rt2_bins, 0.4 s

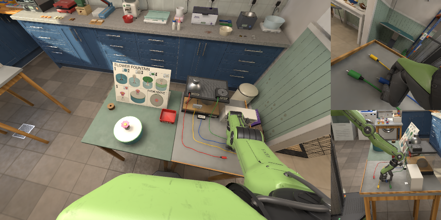R 395 -400 -5, 1 -14 -99, -100 4 -2, 3, tips 17 33 106, 18 58 107, 6 43 74, -10 40 66. Base. Camera 119 7 798, 54 5 -84, 10 -100 0

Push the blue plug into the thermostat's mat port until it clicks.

0 131 129 146 136 139 132 255 129 137 124 130 121 123 128 128 125 128 128 125 128 128 128
